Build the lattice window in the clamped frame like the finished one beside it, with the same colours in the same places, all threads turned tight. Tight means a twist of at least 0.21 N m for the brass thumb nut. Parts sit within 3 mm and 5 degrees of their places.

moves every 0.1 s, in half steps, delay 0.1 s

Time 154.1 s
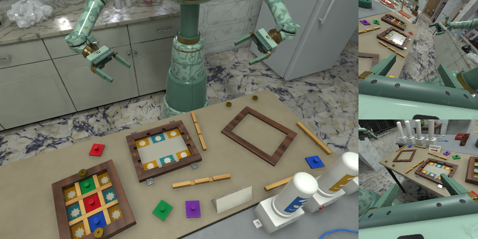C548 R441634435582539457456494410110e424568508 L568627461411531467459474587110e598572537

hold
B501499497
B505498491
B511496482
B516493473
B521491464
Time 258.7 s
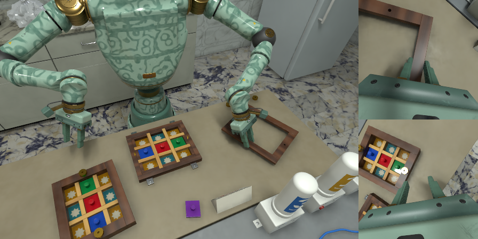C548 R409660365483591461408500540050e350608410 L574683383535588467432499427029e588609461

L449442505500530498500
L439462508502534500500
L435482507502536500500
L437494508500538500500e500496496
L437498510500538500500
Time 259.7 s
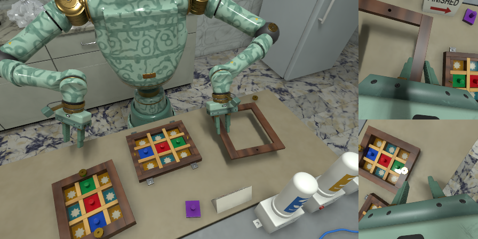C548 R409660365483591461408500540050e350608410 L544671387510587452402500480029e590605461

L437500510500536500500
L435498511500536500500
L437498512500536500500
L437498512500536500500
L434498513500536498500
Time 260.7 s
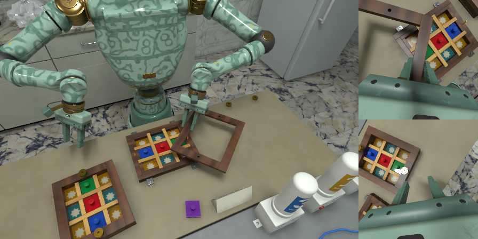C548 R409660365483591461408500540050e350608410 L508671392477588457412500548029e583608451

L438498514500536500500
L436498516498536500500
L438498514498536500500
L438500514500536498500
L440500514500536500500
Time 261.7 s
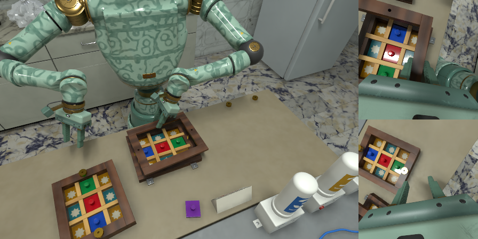C548 R409660365483591461408500540050e350608410 L477673399456588480458500591029e568610434

L496516502498502500500
L500508502
hold
hold
hold
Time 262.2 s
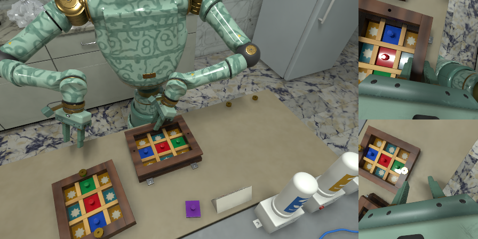C548 R409660365483591461408500540050e350608410 L475677400455587482462500592029e566612433

L502500500
L502502502498502500500
L500504504
L500504502
L500506502500500498500
L500508500
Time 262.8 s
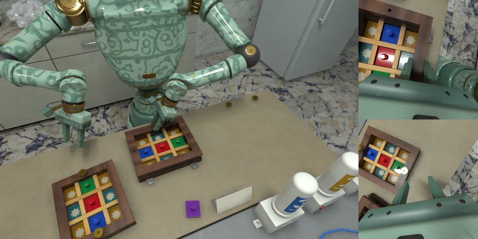C548 R409660365483591461408500540050e350608410 L475678400455587482463500593029e566613434

L500508500
L502508500
L502510500
L500510500
L500510500
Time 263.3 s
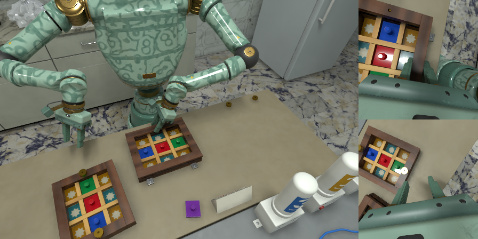C548 R409660365483591461408500540050e350608410 L475681400455588482463500593029e566614434

L500510502
L500510502
hold
L500498500
hold
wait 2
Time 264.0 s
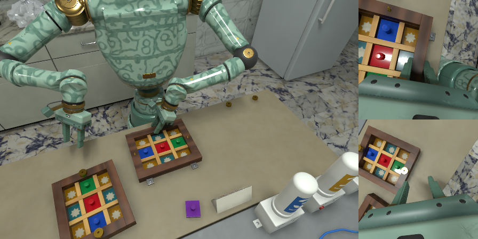C548 R409660365483591461408500540050e350608410 L475683400455588482463500593029e565615434

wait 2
R498500502 L502498500498500500513
R488500501 L502500500500500500500
R474500501 L502498502
R451500503 L500486502
R433500505 L502472502500498500504
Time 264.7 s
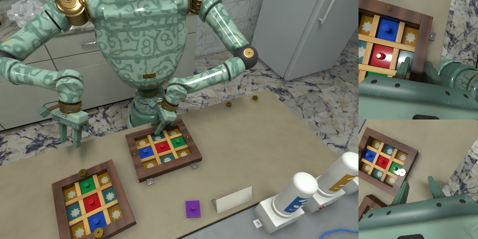C548 R405660365483591461408500540050e348607412 L475683400455588482463499593042e565615434

R419500506 L518458506500494498500
R413500505 L537448512502488496500
R419498506 L568456521505478492500
R435498505 L596472528505468490500
R455498504 L609488533507464489500
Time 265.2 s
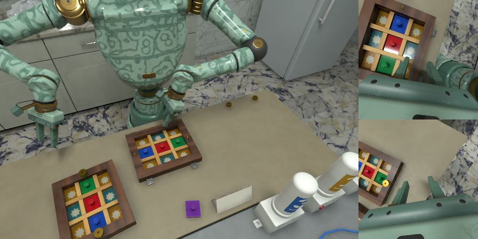C548 R384660366483591461408500540050e335595425 L486672403461590479451499587046e573608437

R472498501 L611496535507464489500
L609500537509466491500
L611502539509466491500
L610504541509466491500
R500498502 L608504543511466491500
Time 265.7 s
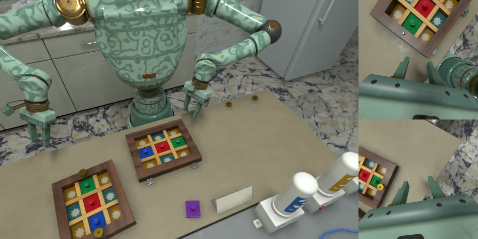C548 R379660366483591461408500540050e332591429 L516671413477594475426500567046e589601457

L608502545511466493500
L606502547511468493500
L606502549511468493500
L605502551511468493500
L603502553511466495500
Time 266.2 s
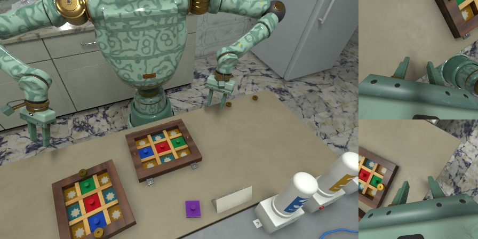C548 R379660367483591461408500540050e332590429 L544671426490597479409499541046e598592482

L603502553513466495500
L601500554512468497500
L599500556512468497500
L599500558512466497500
L598502560512464497500
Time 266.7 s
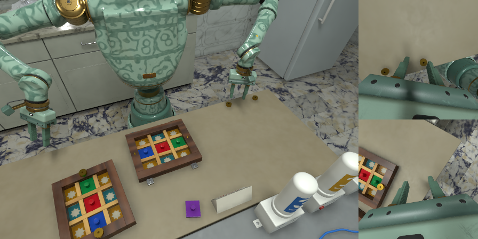C548 R379660367483591461408500540050e332590429 L572672441498599488401499511046e597583505

L596508560512464499500
L591514557512466499500e489494531
L576526548512472501500
L557536536508478501500
L534538522506486501500
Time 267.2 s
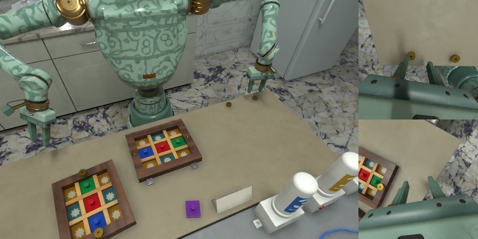C548 R379660367483591461408500540050e332591429 L595676456499600498402499480046e594579516

L515532512
R500500500 L504518504
L502504500500500498500
hold
hold
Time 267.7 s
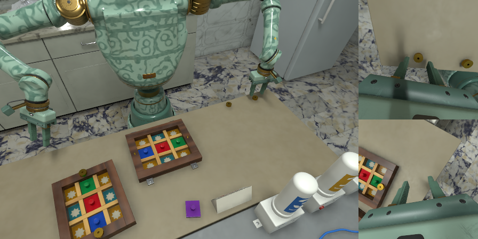C548 R379660367483591461408500540050e332591429 L598682458500600500403500476046e595580513

L498512498
L500526498
L500532498498500500500
L500530500
L500520500
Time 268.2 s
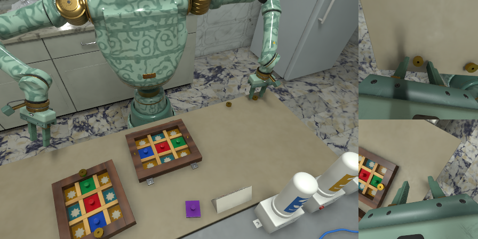C548 R379660367483591461408500540050e332591429 L598687457500600500403500476046e596581510

L500512500
hold
hold
hold
L500498500500500500460
L500498500500500500460
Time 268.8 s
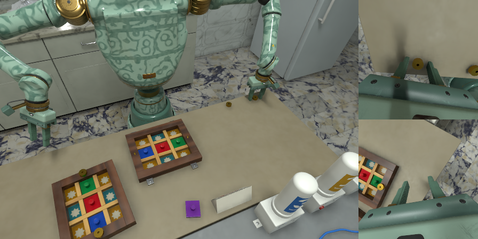C548 R379660367483591461408500540050e332591429 L598690457500600500403500476046e597583508

L500500500500500500460
L500500502500500500490
L500500502500500500490
L500500500500500500490
L500500500
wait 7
L500502500
hold
hold
L500490500
L500474500
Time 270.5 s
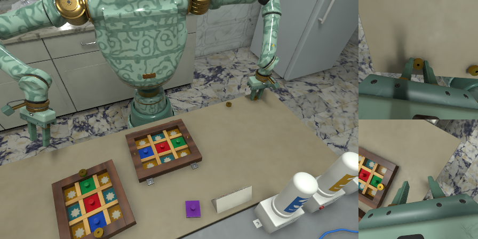C548 R379660367483591461408500540050e332591429 L598689457500600500403500476025e597583508

L494452497500498500500
L483436490500494500500
L458438476500486500500
L434448459502478500500
L419466448502472502500
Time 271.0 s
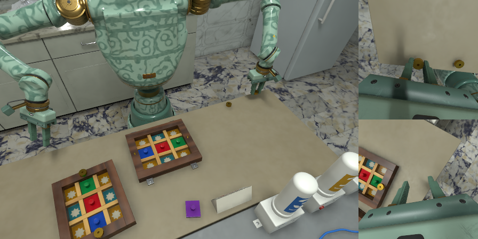C548 R379660367483591461408500540050e332591429 L594677454500600499404500471025e595579514

L411480443500468502500
L409492443500468500500
L407498442500468500500
L407500442500468502500e507534412
L407498442500466502500e502528404
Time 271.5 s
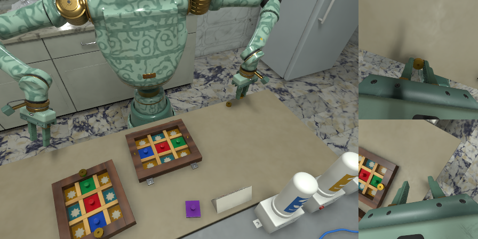C548 R379660367483591461408500540050e332591429 L571672439501600500416500445025e598586499

L409498443498466500500
L409500443500468500500
L409500443500468502500
L409498443500466502500
L407498444500466502500
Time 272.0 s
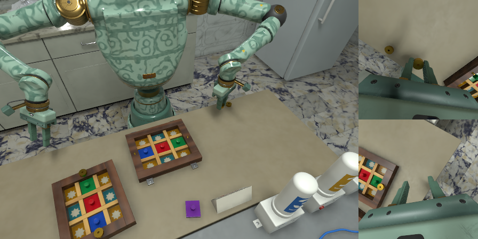C548 R379660367483591461408500540050e332591429 L546672423500600500436500423025e596594471

L409498445498468500500
L409498443498468500500
L409498443500468502500
L409498443500468502500
L409498443498468500500
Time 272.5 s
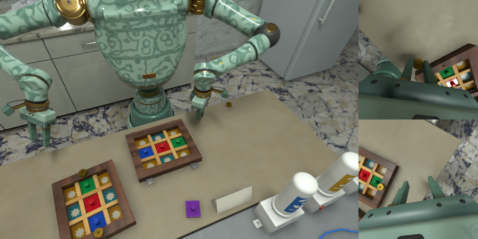C548 R379660367483591461408500540050e332591429 L521672407500600500463500407025e582599443

L409498443498468500500
L409498443500468502500
L409500443500468502500
L409500443498466502500
L411498443498468502500
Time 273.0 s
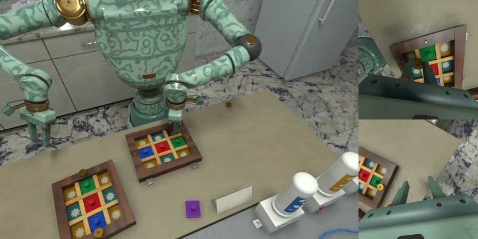C548 R379660367483591461408500540050e332591429 L496672391500600501492501400025e559600423

L409498443500468502500
L411500443498468500500
L413502445498468500500
L419506448498470502500
L430510453498474502500
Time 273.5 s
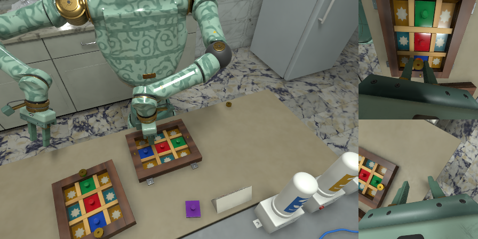C548 R379660366483591461408500540050e332591429 L472672376501600500522500402025e531601414

L445516464498480502500
L460520474498486500500
L482522484498492500500
L497518494
L504510498
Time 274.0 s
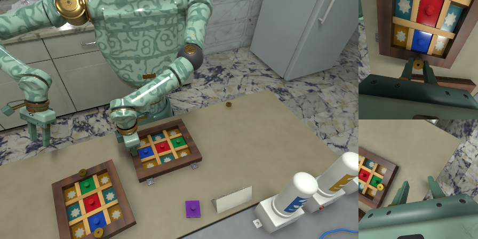C548 R379660366483591461408500540050e332591429 L458676367500600500538500408025e510604415

L504504500
hold
hold
L500500504502502500500
L499502506502502498500
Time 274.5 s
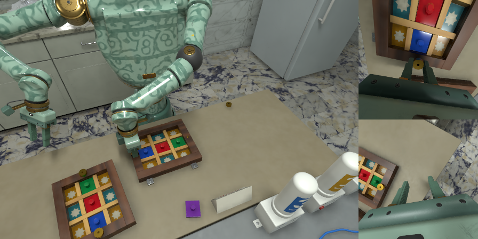C548 R379660366483591461408500540050e332591429 L458678367500600499538499408025e510605415

L500504504
L500504502
hold
hold
L500498502
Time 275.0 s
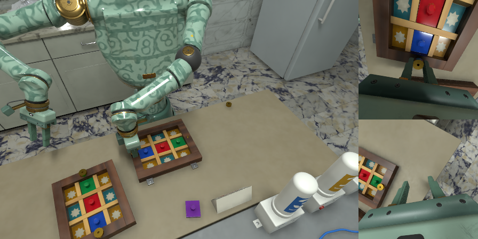C548 R379660366483591461408500540050e332591429 L458679368501600501538500407025e509605415

hold
hold
L500500502500502500500
hold
L500502502
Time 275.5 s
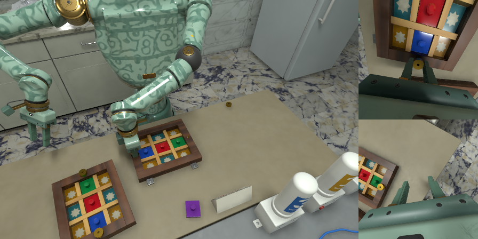C548 R379660366483591461408500540050e332591429 L458679368501600500537500407025e509605415

L500502502
L500504502
L500506502
L500508500
L498506500
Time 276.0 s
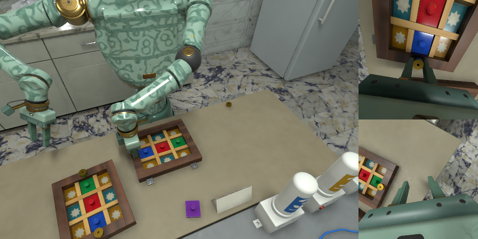C548 R379660367483591461408500540050e332591429 L458680368501600500537500407025e509606416

L500498500
hold
hold
hold
hold
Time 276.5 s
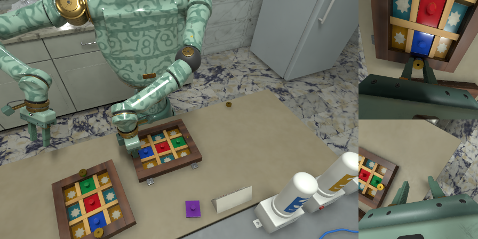C548 R379660367483591461408500540050e332591429 L458680368501600501537500407025e509606416

hold
L500498500500500500510
hold
hold
L500490502
L502476502500500500511
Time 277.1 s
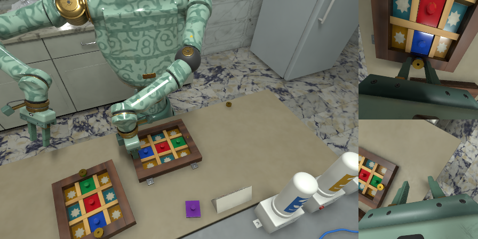C548 R379660366483591461408500540050e332591429 L458680368501600501537500407035e509606416

L517466512500494502500
L536462526500486502500
L560472544502476500500
L579482558502468500500
L586492565502466500500
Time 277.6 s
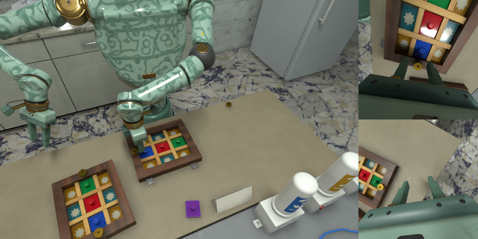C548 R379660366483591461408500540050e332591429 L465673373500600500546500411046e524602413

L590498567502466500500
L588500565502466500500
L588500565502464500500
L590500567502464500500
L588500567502466500500
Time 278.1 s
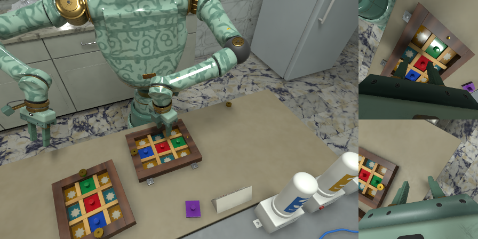C548 R379660366483591461408500540050e332591429 L489672391500600500572500430046e553598420

L590500565502466498500
L588502565502464498500
L588502567502464500500
L590500567502464500500
L590500565502466500500
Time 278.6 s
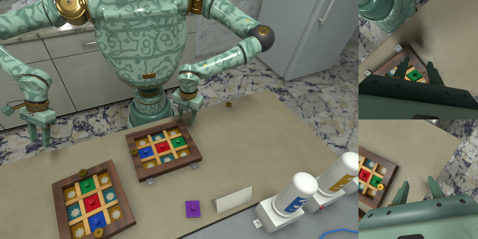C548 R379660366483591461408500540050e332591429 L512672408499600500590501457046e576595435

L590502565502466498500
L586502565500466498500
L586500565500464498500
L588500565500466500500
L588502565500466500500
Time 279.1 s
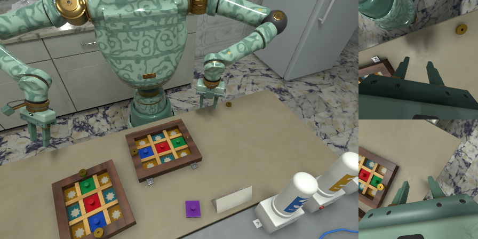C548 R379660366483591461408500540050e332591429 L536672426500600500599500488046e594592462

L584508563502466500500
L582516561502468498500
L571526551500472498500
L554534540500478500500
L532534523500488500500
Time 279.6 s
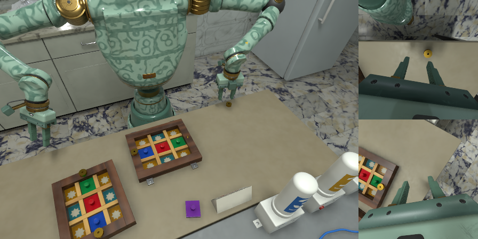C548 R379660367483591461408500540050e332591429 L558675442499600500598501518046e599588493

L515530512
L506518505500498498500
hold
L500500500
hold
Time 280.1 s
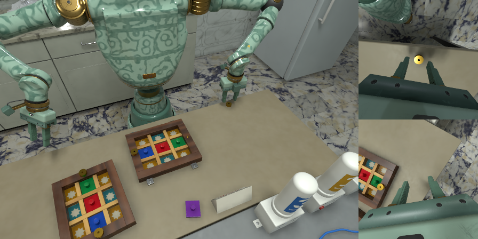C548 R379660367483591461408500540050e332591429 L562682446500600500597500524046e599588495

hold
L500512498
L502526498
L504530498500500498500
L502528498
L500522500
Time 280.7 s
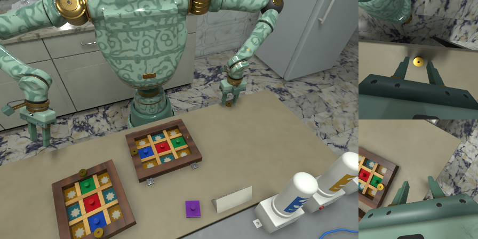C548 R379660367483591461408500540050e332591429 L563686445500600500597500524046e599590493

L500514500
hold
hold
L500498502500500500460
L500498502500500500460
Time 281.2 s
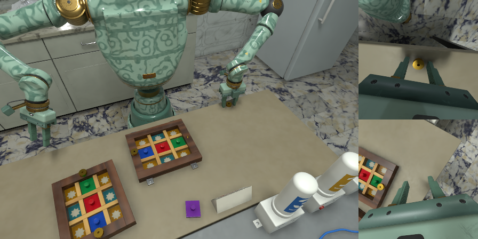C548 R379660367483591461408500540050e332591429 L563690445501600500597499524046e598591491

L500500500500500500472
hold
hold
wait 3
L500486500
L498470500
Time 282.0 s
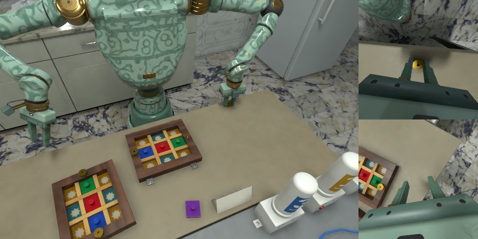C548 R379660367483591461408500540050e332591429 L563689445501600500597499524026e598591491

L492450495
L484436484500498500500
L464438462500496500500e501490468
L442450438500496500500
L429466424502496500500
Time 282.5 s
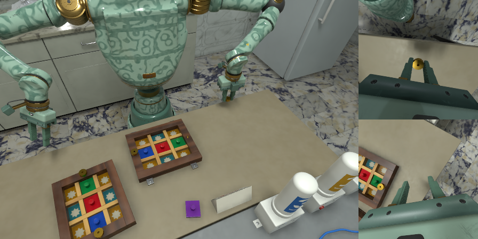C548 R379660367483591461408500540050e332591429 L557675439501600500597499526026e599588491

L425484422502494502500
L424494420500494502500
L424496420498494502500
L424498420498494502500
L424500420498494500500e444504394
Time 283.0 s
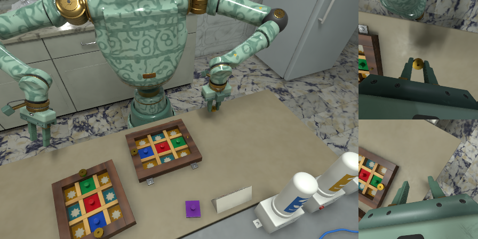C548 R379660367483591461408500540050e332591429 L537672417500600501595500531026e593591460

L422500420498494500500
L423500422500494502500
L431502427500494502500
L438508435498494502500
L451516449
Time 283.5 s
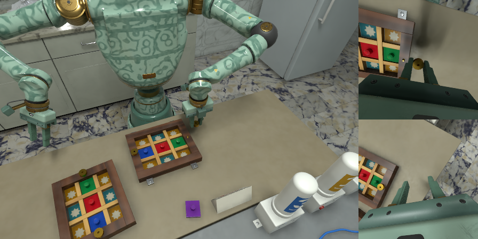C548 R379660366483591461408500540050e332591429 L517673396500600501593500537026e576593435

L466520462
L482520480498498500500
L495518493
L502512500500500500500
hold
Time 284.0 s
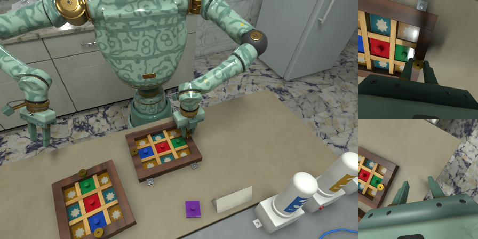C548 R379660367483591461408500540050e332591429 L510678389500600500592500538026e567597428

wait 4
L500498502
hold
hold
hold
L502500500
L502502500500502500500
L500504500
L500504500
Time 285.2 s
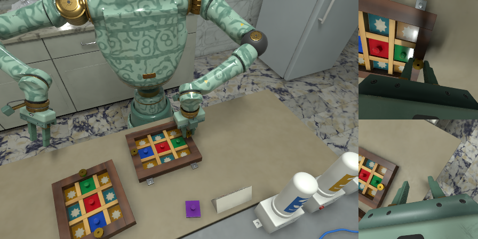C548 R379660367483591461408500540050e332591429 L511678389500600500593500537026e567598428

hold
hold
hold
L500500502502500500500
hold
L498502500
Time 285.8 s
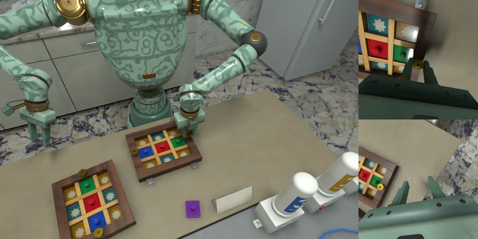C548 R379660367483591461408500540050e332591429 L511679389500600501593500537026e567598428

L500502500
L500504500
L500506500
L500506502
L500506502
